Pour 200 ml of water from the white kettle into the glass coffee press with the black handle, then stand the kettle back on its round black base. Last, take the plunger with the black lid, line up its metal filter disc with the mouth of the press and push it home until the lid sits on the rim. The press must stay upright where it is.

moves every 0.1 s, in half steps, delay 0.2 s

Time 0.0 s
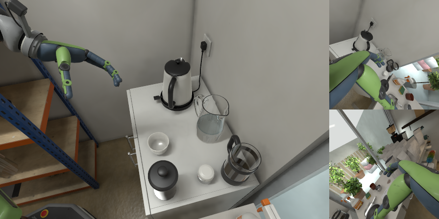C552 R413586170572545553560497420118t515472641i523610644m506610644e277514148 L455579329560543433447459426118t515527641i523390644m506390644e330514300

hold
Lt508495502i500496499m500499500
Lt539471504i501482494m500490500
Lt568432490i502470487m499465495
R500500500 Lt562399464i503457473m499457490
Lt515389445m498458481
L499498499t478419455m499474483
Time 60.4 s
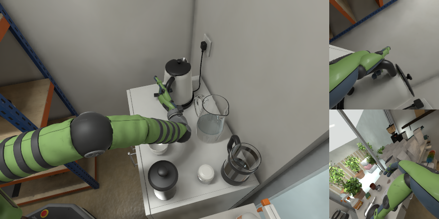C552 R413586170572545553560497420118t515472641i523610644m506610644e277514148 L505650404537492593593501463000t573388591i522451592m505453595e453594304

L499500496497500500500i500500499m500500499
L498502487494500500500i500500499m499500500
L500502483493500502500i500499502m500499503
L500502480493500502500i500500502m500498504
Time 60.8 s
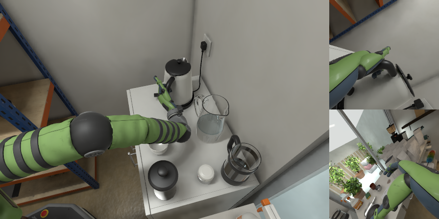C552 R413586170572545553560497420118t515472641i523610644m506610644e277514148 L505650404537493593593500463000t573388591i522450591m505453594e453594304

L500500480494500503500i500492515m500491513
L498500479494500503500i500499504m500497505
L498498479496500501500i500488514m500487517
L497498480496500501500i500497504m500496507
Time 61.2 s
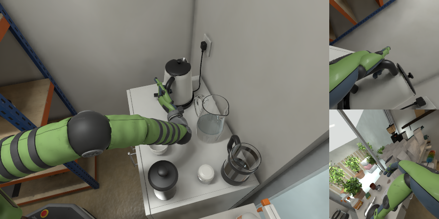C552 R413586170572545553560497420118t515472641i523610644m506610644e277514148 L506651401537497593593500463000t573388591i522447601m505447604e453591303

L490496482i500485516m500481517
L479494485497500500500i500495504m500495504
L470488485496500501500i500481510m500483510
L466480481493500502500i501484507m500484508
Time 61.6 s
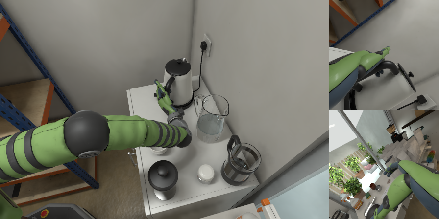C552 R413586169572545553560497420118t515472641i523610644m506610644e277514148 L505652397537499593593500463000t573388591i522436614m505434620e452588301

L467462471489500503500
L468446464483498506500i500497502m500494503
L474422458478498509500
L478404459473498510500i500501500
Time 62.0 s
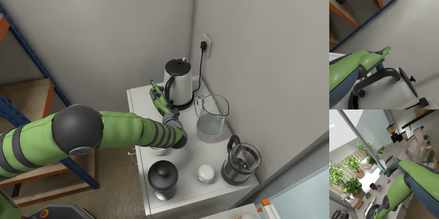C552 R413586170572545553560497420118t515472641i523610644m506610644e277514148 L500648394537504593593500463000t573388591i523419622m505417629e450576299

L481392459473500510500
L481392462473500510500
L484406468478500509500
L488428475483500506500
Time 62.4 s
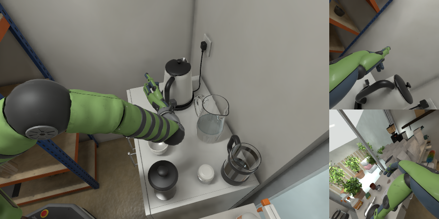C552 R413586170572545553560497420118t515472641i523610644m506610644e277514148 L496633386536521591593500463000t573388591i522420622m505417629e439555299

L491458486490500504500
L496478493
hold
hold
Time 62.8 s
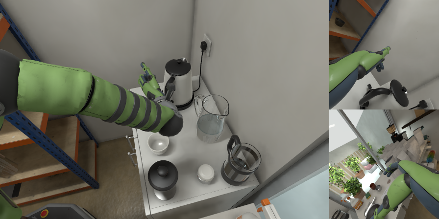C552 R413586169572545553560497420118t515472641i523610644m506610644e277514148 L495622382535531588593500463000t573388591i522420622m505417629e433546299

L497498500
hold
hold
L497498500
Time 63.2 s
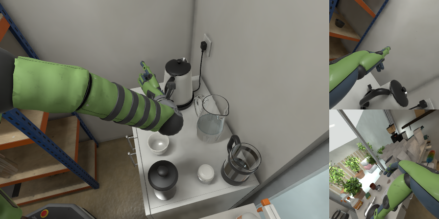C552 R413586169572545553560497420118t515472641i523610644m506610644e277514148 L495622382535531588593500463000t573388591i522420622m505417629e433546299

L497500500
hold
hold
hold
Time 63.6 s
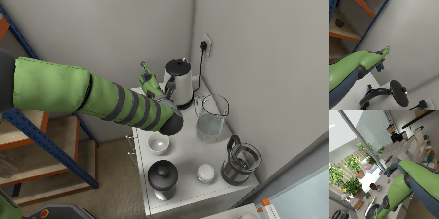C552 R413586169572545553560497420118t515472641i523610644m506610644e277514148 L495622382535531588593500463000t573388591i522420622m505417629e433546299

hold
Lt506507505i500498504m500499501
Lt516539524i500490512m500494505
Lt502581545i500479518m500485510
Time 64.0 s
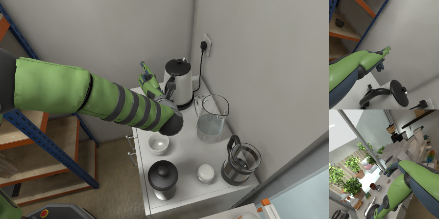C552 R413586169572545553560497420118t515472641i523610644m506610644e277514148 L495622382535531588593500463000t574388592i522420622m505417629e433546299

Lt458610546i501475516m501482510
Lt431599524i500485508m501482508
Lt444559503i500492502m501488504
Lt477526494
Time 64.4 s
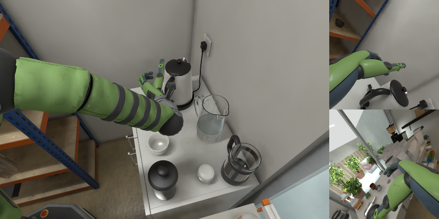C552 R413586169572545553560497420118t515472641i523610644m506610644e277514148 L495622382535531588593500463053t575467638i523397642m505402640e433546299

Lt490508497
hold
Lt495494502i500503500m500502500
L497496492499504501500t498485502i500509500m500508500
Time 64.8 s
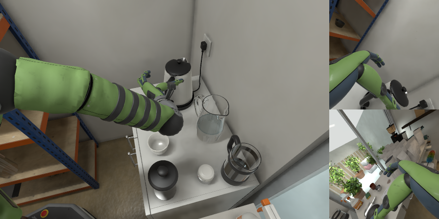C552 R413586169572545553560497420118t515472641i523610644m506610644e277514148 L495622382535531588593500463118t518527641i523390644m506390644e433546299

L497496480497510506500t499486501i500513500m500512500
L495496465495520509500t500489500i500513500m500512500
L495496453493528513500t500491501i500513500m500512500
L495496442490532516500t500492501i500513500m500512500
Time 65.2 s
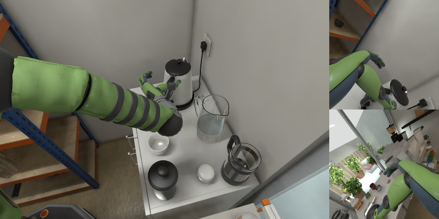C552 R413586170572545553560497420118t515472641i523610644m506610644e277514148 L495622380538533587592501460097t515512643i523401644m506400644e431544299

L495496436489534517500i500512500m500512500
L493496432489536517500i500511500m500512500
L493496432489536517500t500496498i500505500m500505500
L493498429490536519500t500495499i500503500m500505500
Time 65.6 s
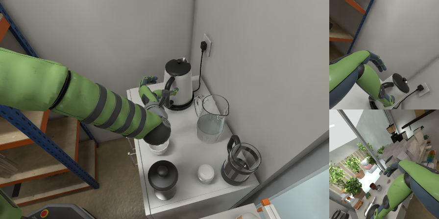C552 R413586169572545553560498420118t515472641i523610644m506610644e277514148 L495623370550541576582507443076t514507647i523418644m506416644e423536298

L492500428490536519500t500497500
L490500427489536517500t500496500
L490498427489536517500t500496500
L489498425489536517500t500499500
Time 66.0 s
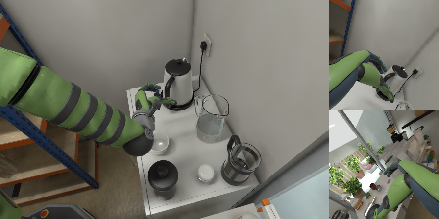C552 R413586169572545553560498420118t515472641i523610644m506610644e277514148 L495623357560552561566511426065t515502645i523422644m506422644e415529298

L487500424490536519500t500496501i500504500m500502500
L486502422489536517500t500498500i500501500m501500500
L484502421488536519500i500499500m500499500
L484500418488536519500m500499500
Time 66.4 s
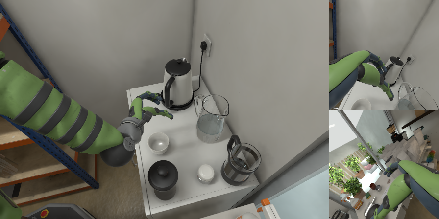C552 R413586169572545553560498420118t515472641i523610644m506610644e277514148 L494624343565562544547512413058t515497646i523424644m506423644e406523300

L482500418489536517500t500501500
L480502417489536517500
L479502416489536517500
L477500417490536519500
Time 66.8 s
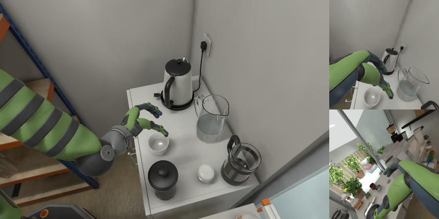C552 R413586169572545553560498420118t515472641i523610644m506610644e277514148 L491625327566571525526510404058t515496646i523422644m506422644e398520302

L476500416490536519500
L474502417489534517500
L475502423490532516500
L478500437490526513500
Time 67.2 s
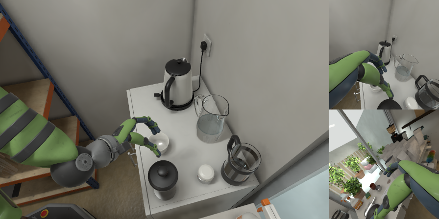C552 R413586169572545553560498420118t515472641i523610644m506610644e277514148 L487626312561579507504506400059t515496646i523422644m506422644e391517304

L484500454493520510500
L490498473496512507500
hold
hold
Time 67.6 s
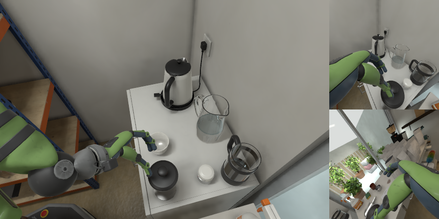C552 R413586169572545553560497420118t515472641i523610644m506610644e277514148 L484627300555583494489501401059t515496646i523422644m506422644e387516305

hold
L508516500t500498500i500502500m500502500
L521532498t500496501
L531550497t500485503i499509499m500505499
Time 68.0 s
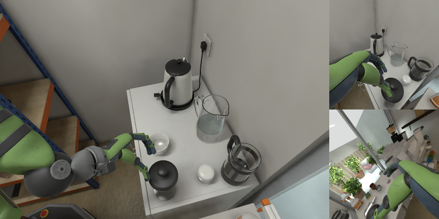C552 R413586169572545553560497420118t515472641i523610644m506610644e277514148 L483627299554584493487500401059t515496646i523422644m506422644e387516305

L534554494t500496500i500504500m500504500
L528546497t500495500i500504499
L521534498t500488500i500508498m500506499
L516524498t500498500i501504501m500504500
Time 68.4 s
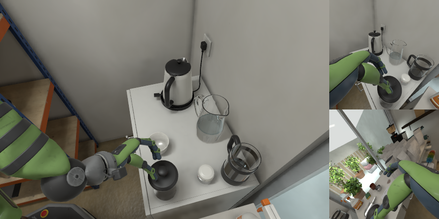C552 R413586169572545553560497420118t515472641i523610644m506610644e277514148 L489635298553584493487500401045t515488647i522429643m506427643e398519300

L511520497t500497499m500504500
L507514498t500498499i500502501m500504501
Lt500496500i500505500m500504501
Lt500501500i500502500m500505500
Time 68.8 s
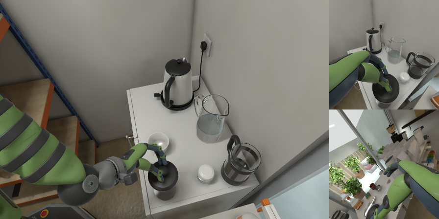C552 R413586169572545553560497420118t515472641i523610644m506610644e277514148 L492640298554584493487500401035t515482647i523433644m506432643e403521298

Lt500492501i499504499m500502499
Lt501476500i498512496m500505497
Lt502463497i497519493m500509496
Lt502462496i497521492m500511496
